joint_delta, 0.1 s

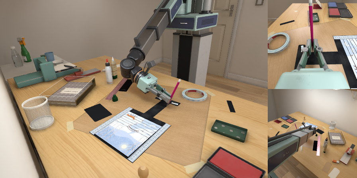R joints -20 66 152 158 74 -72 71, 680 448 46, -14 92 -37, 99 15 0, 6. Torso joints 702. Camera 1151 822 382, -56 -70 -44, -76 64 -5

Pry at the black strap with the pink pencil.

R478528495495377540577494
